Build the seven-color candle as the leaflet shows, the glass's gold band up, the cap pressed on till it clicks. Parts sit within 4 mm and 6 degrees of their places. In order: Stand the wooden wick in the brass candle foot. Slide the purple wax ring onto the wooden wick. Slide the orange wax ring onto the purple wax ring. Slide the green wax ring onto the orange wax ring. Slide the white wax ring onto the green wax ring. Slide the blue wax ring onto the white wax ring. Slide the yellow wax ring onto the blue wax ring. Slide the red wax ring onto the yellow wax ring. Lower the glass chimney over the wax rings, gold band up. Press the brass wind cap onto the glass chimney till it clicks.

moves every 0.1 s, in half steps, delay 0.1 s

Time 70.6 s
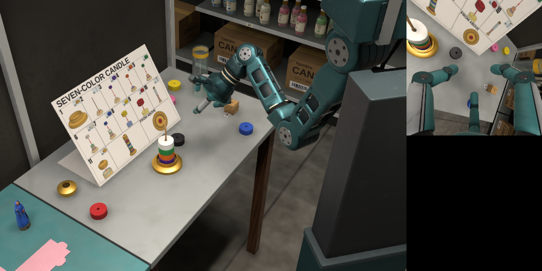C540 R506731570461579547552477582072t500456653i539522652m462522653e568708505

R577558548499516496500
R576556546499516496500
R576556544499516496500
R573556543499516496500
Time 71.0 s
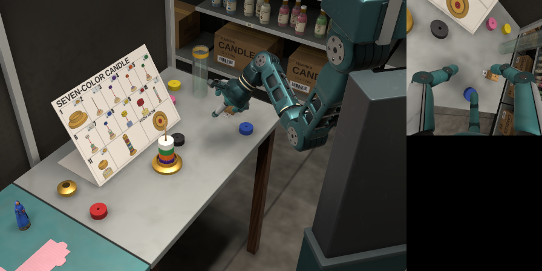C540 R522743580468580550562478576072t500456653i539522652m462522653e574709505

R570556539498516498500
R561552533498514498500
R547546526500510498500
R528536516500506498500
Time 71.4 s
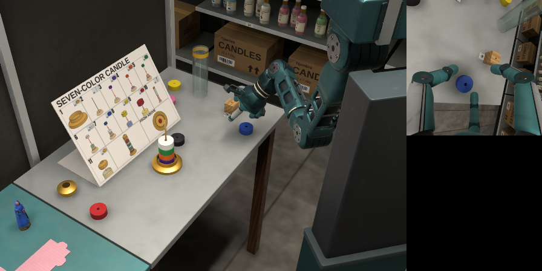C540 R537755589474582552569478569072t500456653i539522652m462522653e578708506

R514528507500504498500
R507516503
R502506500
hold
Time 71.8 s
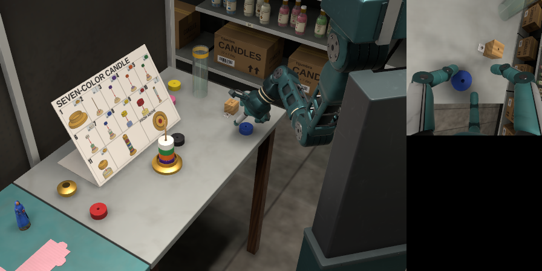C540 R541761591477582552571477567072t500456653i539522652m462522653e579708508

hold
hold
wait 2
R500516500t500501500i499499500m501500500
R500532500500500502500
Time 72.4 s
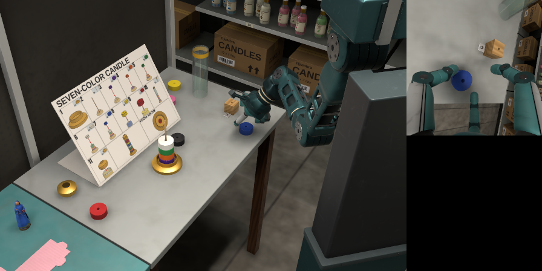C540 R541762591477582553571477567072t500456653i538522652m462522653e579708507

R500534500
R500528500t500503500i498499500m502499500
R498518500t500506500i496497500m504497500
hold
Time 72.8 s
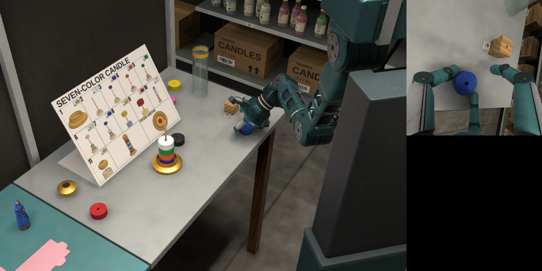C540 R541768591476582553571478567068t500458653i537521653m463521653e579708508

R500502500t500506500i496497500m505497500
Ri495497500m505497500
R500502500t500502500i499499500m501499500
R500502500t500508498i492495498m508495498
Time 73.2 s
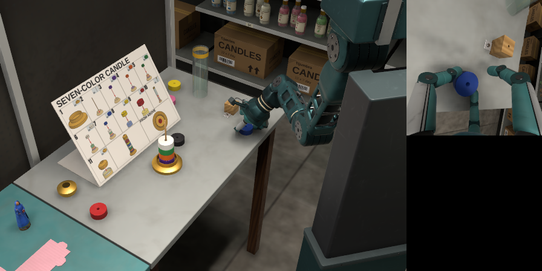C540 R541769591476582553571478567057t500464653i532518653m468519653e579708508

Rt500515495i484491494m517490494
Rt500517494i481489492m520488492
Rt500512496i491495497m516491495
Rt500507498i503502502m511494497
